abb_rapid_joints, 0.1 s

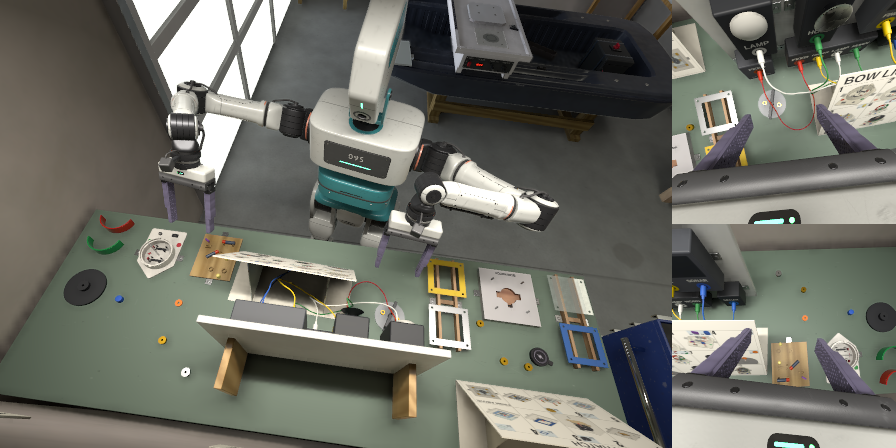R joints 126 73 -96 108 -85 89 35, 486 -365 329, 47 5 -88, 1 -100 -6, 103. L joints 115 56 -83 127 -82 96 79, 402 206 282, 35 -1 -94, 10 -99 5, 103. Torso joints 404. Base. Camera 837 113 1112, -52 -11 -85, -30 95 6
T_ROB_R: MoveAbsJ [126.3,73.3,-96.3,107.9,-84.8,88.9,35.3], vmax, fine, tool0;
T_ROB_R: g_MoveTo 102.8;
T_ROB_L: MoveAbsJ [114.7,55.6,-83.1,127.3,-81.7,96.4,78.7], vmax, fine, tool0;
T_ROB_L: g_MoveTo 102.7;
Set_torso [403.8];
Set_base [0.0,0.0,0.0];

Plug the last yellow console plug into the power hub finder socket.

T_ROB_L: MoveAbsJ [115.0,56.9,-82.7,126.6,-81.4,97.5,76.5], vmax, fine, tool0;
